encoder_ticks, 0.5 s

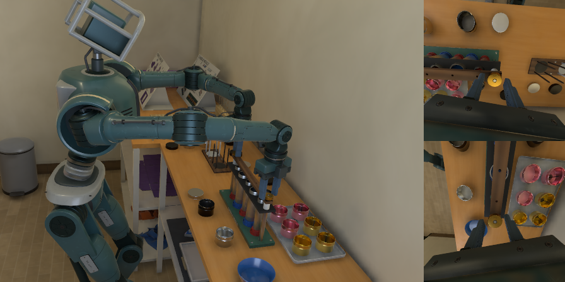R joints 107 27 -119 64 -68 78 90, 589 -223 198, 1 0 -100, 86 51 0, 42. L joints 92 19 -90 77 92 -92 -119, 524 69 199, -1 1 -100, -5 100 1, 42. Torso joints 433. Base. Camera 289 -1233 830, 9 90 -41, 99 -6 9
3261,2361,695,2780,1279,2936,3070,42,3099,2262,1024,2922,3093,1000,693,42,433,0,0,2048

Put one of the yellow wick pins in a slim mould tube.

3242,2373,750,2780,1239,2968,2373,42,3112,2259,1013,2915,3110,1000,1135,42,432,0,0,2048
